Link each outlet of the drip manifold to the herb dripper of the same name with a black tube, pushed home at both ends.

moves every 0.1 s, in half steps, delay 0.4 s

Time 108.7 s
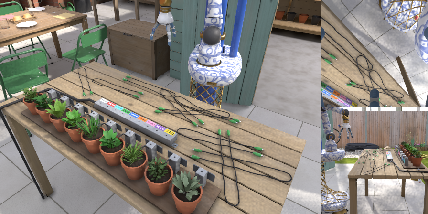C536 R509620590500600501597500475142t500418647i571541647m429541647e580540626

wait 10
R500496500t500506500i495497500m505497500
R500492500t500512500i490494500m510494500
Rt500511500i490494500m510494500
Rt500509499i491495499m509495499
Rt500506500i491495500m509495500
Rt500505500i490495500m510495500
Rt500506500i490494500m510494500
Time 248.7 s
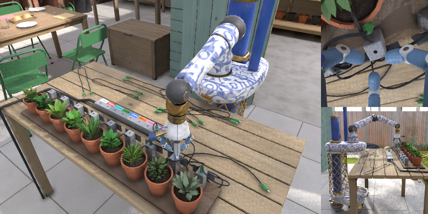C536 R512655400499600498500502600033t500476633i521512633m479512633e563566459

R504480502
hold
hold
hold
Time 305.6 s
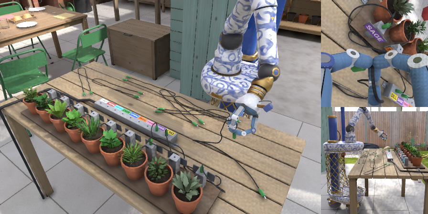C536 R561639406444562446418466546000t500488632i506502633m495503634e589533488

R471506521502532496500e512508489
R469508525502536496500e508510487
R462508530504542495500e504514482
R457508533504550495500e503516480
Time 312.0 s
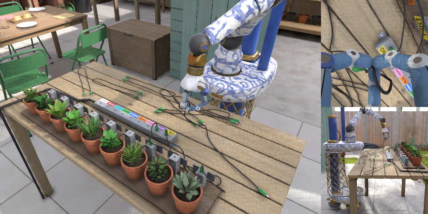C536 R525636438489598486402492520000t500488632i506502633m495503634e599540480

R395522543468508528500e408486534
R403528543470508527500e420512508
R409536541470510527500e433542469
R412550536468508528500e435578436
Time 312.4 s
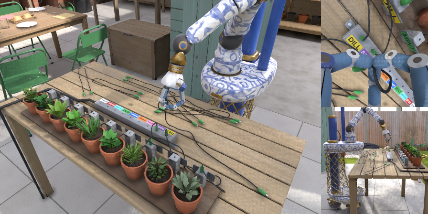C536 R503639446474592471405482526000t500488632i506502633m495503634e585537483

R415562532469508529500
R440558523478506521500
R472546513490502510500
R492526506
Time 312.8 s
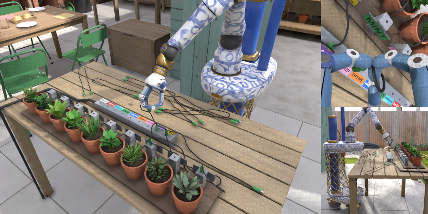C536 R479647456454575453413471539000t500488632i506502633m495503634e564545480

R500510500
hold
hold
hold
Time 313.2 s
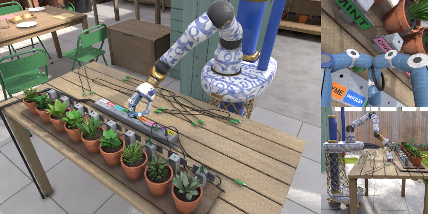C536 R468658460444563446417466545000t500488632i506502633m495503634e554559473

hold
hold
hold
hold
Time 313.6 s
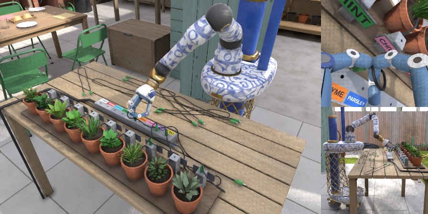C536 R468659460444563446418466545000t500488632i506502633m495503634e554559472

R502500503
R506502505
R507502507
R509504506
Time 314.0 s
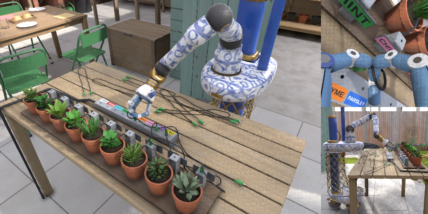C536 R468659460444563445418466545000t500488632i506502633m495503634e554559472

R509504506
R509504506
R506506505
R505508506
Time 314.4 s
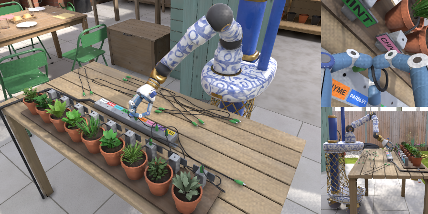C536 R469659461444562445418466545000t500488632i506502633m495503634e555559472

R503508505
R501508504
R498508504
R497508502
